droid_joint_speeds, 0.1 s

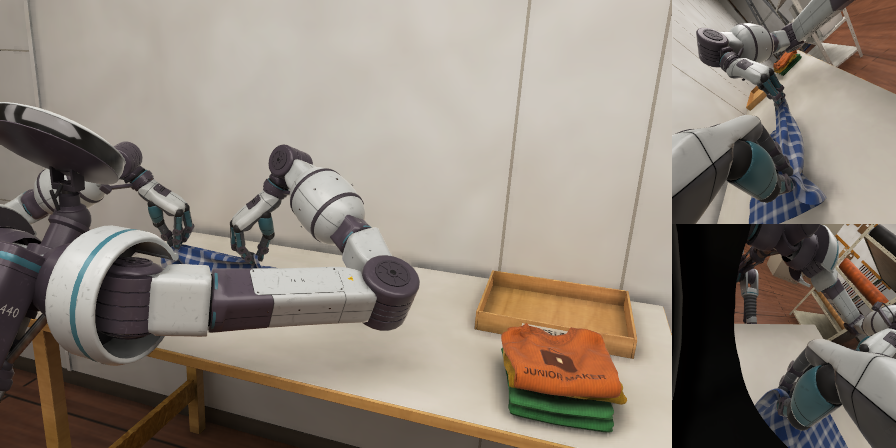R joints 117 52 -58 114 118 -95 -65, 604 -160 950, 19 -1 -98, -64 76 -13, 0, tips 21 51 150, 30 69 153, 6 66 152. L joints 108 52 -48 129 91 -77 -9, 603 93 949, 19 -1 -98, -20 98 -4, 0, tips 21 -47 154, 29 -65 156, 5 -61 155. Torso joints 238. Base. Camera -630 -928 1487, 87 39 -30, 41 -91 3

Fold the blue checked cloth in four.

[0.00, 0.00, 0.00, 0.00, 0.00, 0.00, 0.01, 1.00, 0.000, 0.000, 0.000, 0.000, 0.000, 0.000, 0.000, 0.000, 0.000, -0.02, 0.02, 0.00, 0.02, 0.00, 0.01, 0.00, 1.00, 0.000, 0.000, 0.000, 0.000, 0.000, 0.000, 0.000, 0.000, 0.000, 0.000, 0.000, 0.000, 0.00]
